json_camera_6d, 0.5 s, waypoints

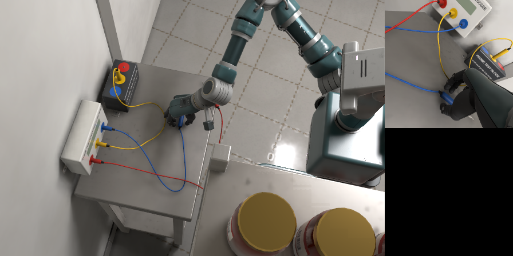R -40 -20 1320, -4 41 91, -100 -6 -1, 30, tips 15 24 125, 24 69 125, 6 69 125, -10 41 66, -21 39 59. Base. Camera 1211, 3 -41 -91
{"arm": {"position": [-0.040, -0.020, 1.320], "rotation": [-0.051, 0.908, -0.415, -0.998, -0.063, -0.014], "gripper": 0.030, "thumb": [0.015, 0.024, 0.125], "index": [0.024, 0.069, 0.125], "middle": [0.006, 0.069, 0.125], "ring": [-0.010, 0.041, 0.066], "little": [-0.021, 0.039, 0.059]}, "base": [0.000, 0.000, 0.000]}

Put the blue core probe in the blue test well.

{"arm": {"position": [-0.040, -0.019, 1.321], "rotation": [-0.051, 0.908, -0.416, -0.998, -0.063, -0.015], "gripper": 0.020, "thumb": [0.015, 0.030, 0.124], "index": [0.024, 0.064, 0.125], "middle": [0.006, 0.064, 0.125], "ring": [-0.010, 0.041, 0.066], "little": [-0.021, 0.039, 0.059]}, "base": [0.000, 0.000, 0.000]}
